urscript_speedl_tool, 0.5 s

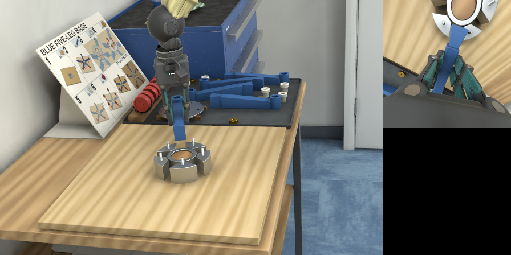R -89 544 1269, 1 100 0, -100 1 -5, 25. Base. Camera 657, -4 42 91, 99 10 0

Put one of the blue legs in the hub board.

speedl(in_tool([-0.001, 0.001, 0.015, 0.00, 0.00, 0.00]), a=5)
rq_move(255)
set_base([0.000, 0.000, 0.000])
